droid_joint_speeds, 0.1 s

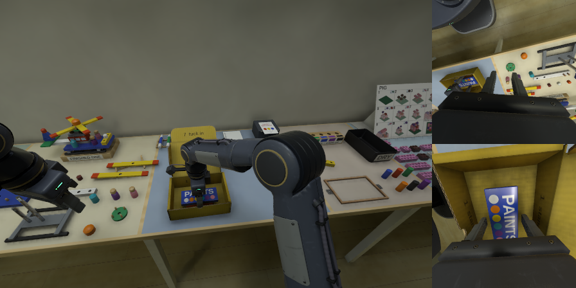R joints -34 46 -7 83 -14 62 124, 485 8 32, -1 0 -100, 100 3 -1, 77. L joints -88 -31 -51 99 -43 103 13, 335 299 245, 15 -6 -99, 33 94 -1, 34. Torso joints 346. Base. Camera 58 -8 613, 78 -9 -62, -11 -99 0

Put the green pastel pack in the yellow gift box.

[0.06, -0.26, 0.28, -0.33, -0.14, 0.62, -0.10, 0.30, 0.00, -0.01, -0.02, 0.04, -0.01, -0.03, 0.01, 0.69, 0.013, 0.000, 0.000, 0.00]
